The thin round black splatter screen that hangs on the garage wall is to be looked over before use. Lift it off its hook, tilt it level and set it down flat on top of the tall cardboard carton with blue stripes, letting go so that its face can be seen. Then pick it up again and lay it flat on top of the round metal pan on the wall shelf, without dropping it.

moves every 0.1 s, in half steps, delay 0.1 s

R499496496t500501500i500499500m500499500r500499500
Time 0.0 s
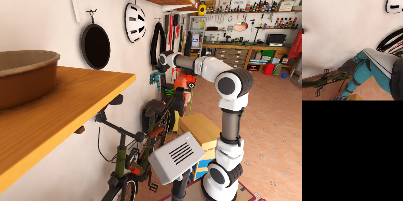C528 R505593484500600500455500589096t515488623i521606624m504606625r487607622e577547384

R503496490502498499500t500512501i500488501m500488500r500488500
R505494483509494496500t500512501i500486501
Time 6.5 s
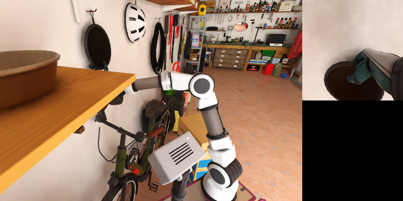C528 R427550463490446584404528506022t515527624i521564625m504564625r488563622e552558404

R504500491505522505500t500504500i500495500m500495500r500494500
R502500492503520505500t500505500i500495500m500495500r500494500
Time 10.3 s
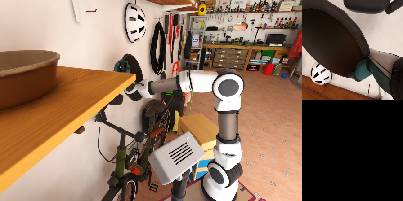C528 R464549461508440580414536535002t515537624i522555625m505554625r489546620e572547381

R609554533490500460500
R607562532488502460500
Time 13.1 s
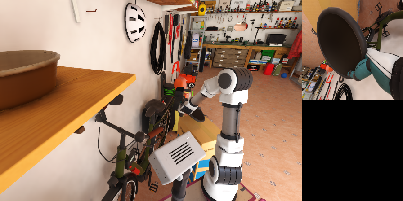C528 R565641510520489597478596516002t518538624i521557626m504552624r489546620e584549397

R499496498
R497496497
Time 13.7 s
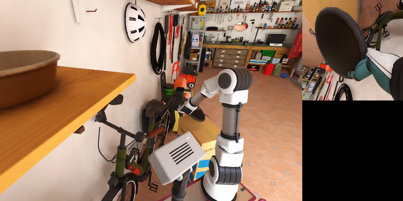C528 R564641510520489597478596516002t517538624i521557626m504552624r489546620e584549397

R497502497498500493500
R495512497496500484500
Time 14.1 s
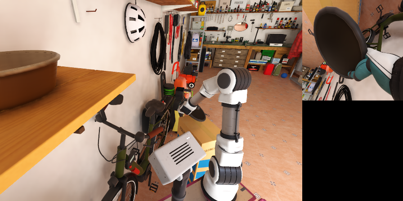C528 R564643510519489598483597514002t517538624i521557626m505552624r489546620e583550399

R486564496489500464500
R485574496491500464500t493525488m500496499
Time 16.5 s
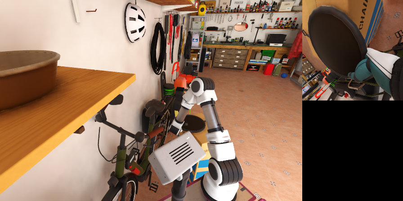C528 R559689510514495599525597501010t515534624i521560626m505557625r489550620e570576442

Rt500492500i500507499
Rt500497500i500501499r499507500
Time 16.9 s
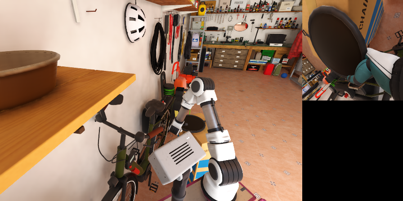C528 R559689510514495599526597501029t515525624i521569625m505569625r488566621e569576442

R492496498
R482496499
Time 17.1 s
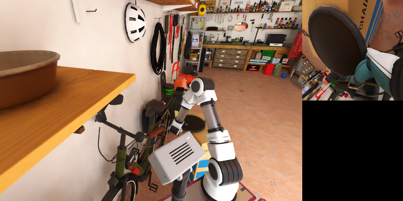C528 R558689510514495599526597501028t515525624i521569625m504569625r488568622e569576442

R469498500502504501500
R459498500504512501500
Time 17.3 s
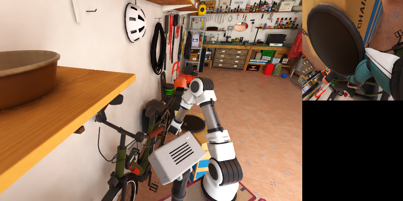C528 R556689510514495599526597501028t515525624i521569625m504569625r488569622e568576442

R450498495508524502500
R443498487512534501500
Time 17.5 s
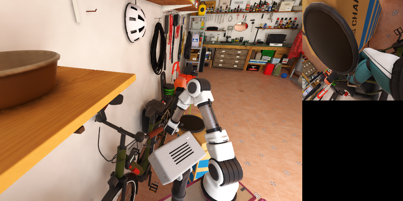C528 R551689511520493598525597501028t515525624i521569625m504569625r488569622e565578442

R440498478514542502500
R444498471514546502500e436548514
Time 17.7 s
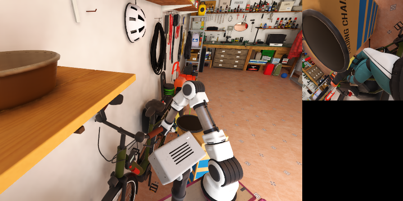C528 R546689509533489594525597503028t515525624i521569625m504569625r488569622e558581443

R449500464514548502500
R457500458514548502500
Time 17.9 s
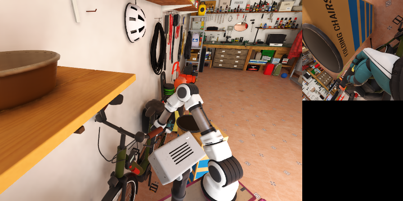C528 R541689505550485585525597503028t515525624i521569625m504569625r488569622e551586445

R462498455516546502500
R468496456516546502500
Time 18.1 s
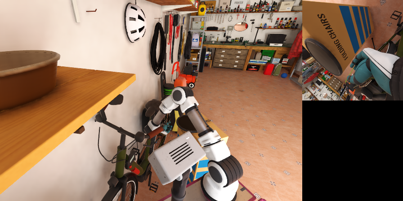C528 R536689500564481574525597504028t515525624i521569625m504569625r488569622e544591446

R474496456514546504500
R480496458514546504500
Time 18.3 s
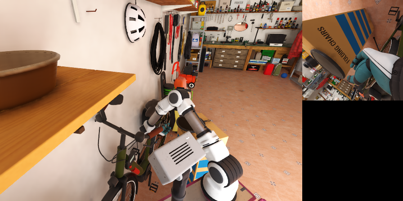C528 R534689495576478561524597505028t515525624i521569625m504569625r488569622e539595446

R484498465514542502500e479536511
R489498472512536501500
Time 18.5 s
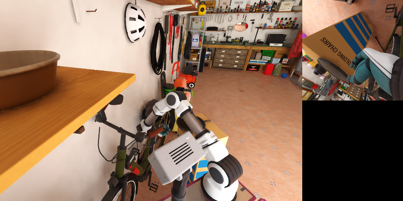C528 R532688490585476546524597505028t515525624i521569625m504569625r488569622e536599446

R492496481510530501500
R497496489506520500500
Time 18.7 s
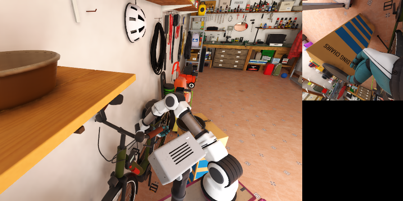C528 R531688487591475534524597506028t515525624i521569625m504569625r488569622e534602447

R500498494504510501500
R499496496502504501500
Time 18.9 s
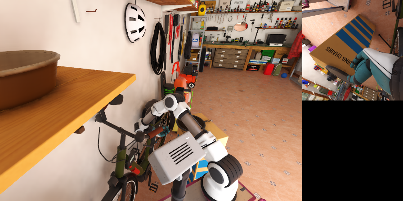C528 R531688486593474528525597507028t515525624i521569625m504569625r488569622e533603447

hold
R501498498
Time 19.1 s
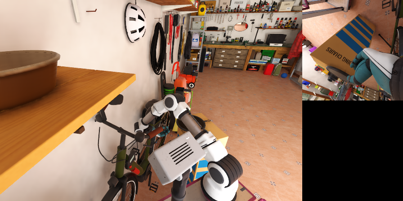C528 R531688486593475527525597507028t515525624i521569625m504569625r488569622e533604448

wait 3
R502498499
hold
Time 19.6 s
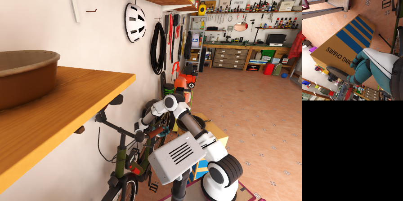C528 R531688486593474527525597507028t515525624i521569625m504569625r488569622e533604448

hold
hold
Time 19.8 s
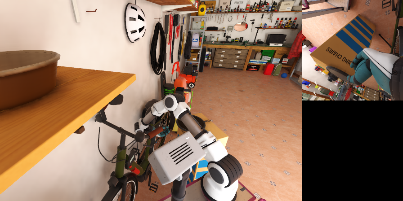C528 R531689486593474527525597507028t515525624i521569625m504569625r488569622e533604448

R516496502
R535496507
R554496514
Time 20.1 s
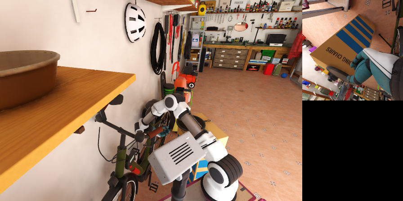C528 R532688486593474527525597507028t515525624i521569625m504569625r488569622e534603448

R564496517
R572496517e542482513
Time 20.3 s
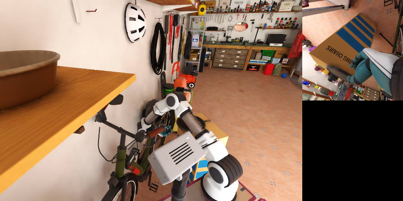C528 R538688488593474527525597507028t515525624i521569625m504569625r488569622e537601449

R570496516e544484514
R562496516
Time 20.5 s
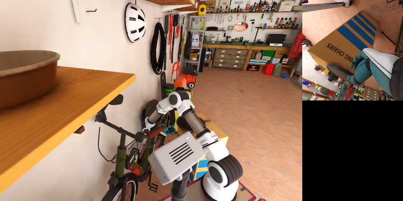C528 R546688490593474527525597507028t515525624i521569625m504569625r488569622e541599450

R554498514
R541498511
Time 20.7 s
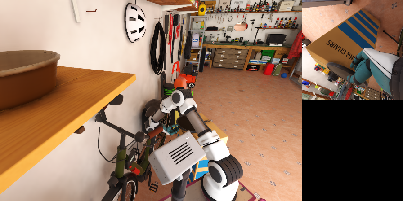C528 R553688492593474527525597507028t515525624i521569625m504569625r488569622e545598451

R530496506
R514496502
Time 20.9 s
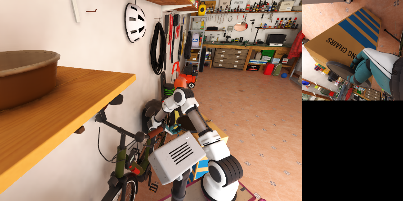C528 R558688493593474527525597507028t515525624i521569625m504569625r488569622e548597451

hold
hold
